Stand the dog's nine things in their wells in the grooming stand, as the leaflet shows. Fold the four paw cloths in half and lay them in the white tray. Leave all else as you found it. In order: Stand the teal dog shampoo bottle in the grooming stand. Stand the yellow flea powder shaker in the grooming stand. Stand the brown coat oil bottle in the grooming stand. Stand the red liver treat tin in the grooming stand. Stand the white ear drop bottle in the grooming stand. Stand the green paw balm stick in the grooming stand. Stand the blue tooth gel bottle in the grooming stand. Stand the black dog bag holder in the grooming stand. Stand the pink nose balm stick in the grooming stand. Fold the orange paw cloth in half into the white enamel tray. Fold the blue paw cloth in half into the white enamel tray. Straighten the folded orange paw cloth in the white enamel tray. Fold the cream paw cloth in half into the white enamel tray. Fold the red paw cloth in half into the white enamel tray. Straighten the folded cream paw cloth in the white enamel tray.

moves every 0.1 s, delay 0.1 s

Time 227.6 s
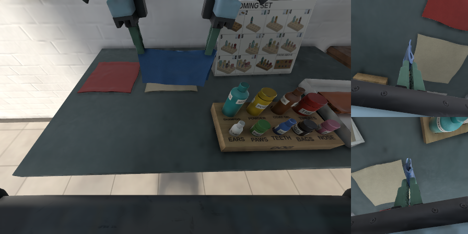C554 R522546349490599500499500400005e580506292 L471545349510599500501500600005e417505292 E500554

B501462497
B501461497
B501461497
B501460496
B501460496
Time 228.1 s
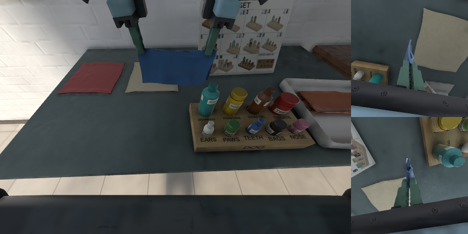C554 R522546349490599500499500400005e581506292 L471545349510599500501500600005e417505292 E500554

B501460497
B501460497
B501459497
B501459496
B501459496
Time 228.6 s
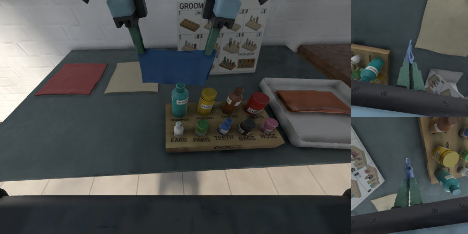C554 R522546349490599500499500400005e581506292 L471545349510599500501500600005e417505292 E500554

B501459497
B501459497
B501459497
B501460496
B501460496
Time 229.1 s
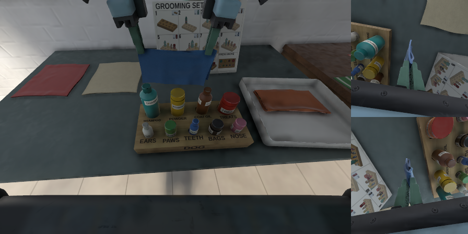C554 R522546349490599500499500400005e580506292 L471545349510599500501500600005e417505292 E500554

B501460497
B501460497
B501461497
B501461497
B501462497
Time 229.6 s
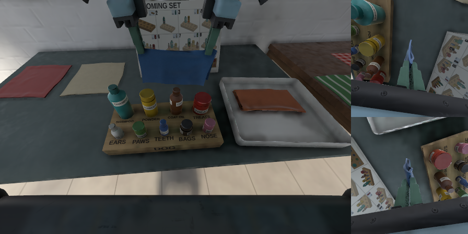C554 R522546349490599500500500400005e580506292 L471545349510599500500500600005e417505292 E500554

B501462496
B501463496
B501463497
B501464497
B501465497
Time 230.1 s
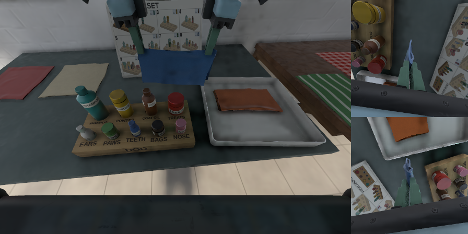C554 R522546349490599500500500400005e580506292 L471545349510599500500500600005e417505292 E500554

B501466497
B501466498
B501467498
B501468497
B501469497
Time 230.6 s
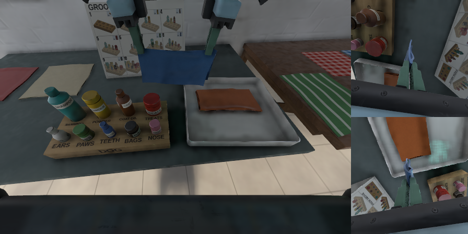C554 R522546349490599500500500400005e580506292 L471545349510599500500500600005e417505292 E500554

B501470497
B501472498
B500473498
B500474498
B501474498
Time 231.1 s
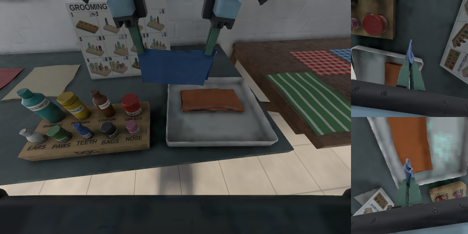C554 R522546349490599500500500400005e580506292 L471545349510599500500500600005e416505292 E500554

B501475498
B501477498
B501479498
B500480498
B500481498
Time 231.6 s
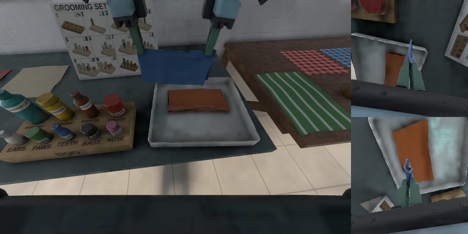C554 R522546349490599500500500400005e579506292 L471545349510599500500500600005e416505292 E500554

B500482498
B501483499
B501485499
B500487499
B500488499
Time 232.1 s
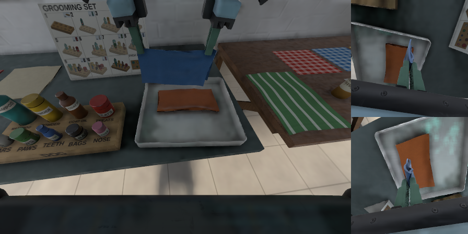C554 R522546349490599500500500400005e579506292 L471545349510599500500500600005e415505292 E500554

B500489499
B500491499
B501492499
B501494500
B500495500
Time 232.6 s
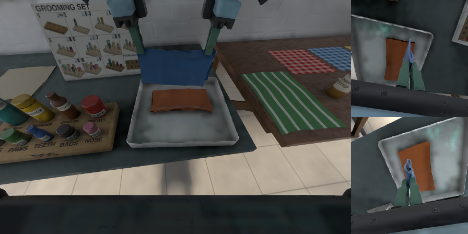C554 R522546349490599500500500400005e578506293 L471545349510599500500500600005e415505292 E500554

B500497500
B500498500
hold
hold
hold
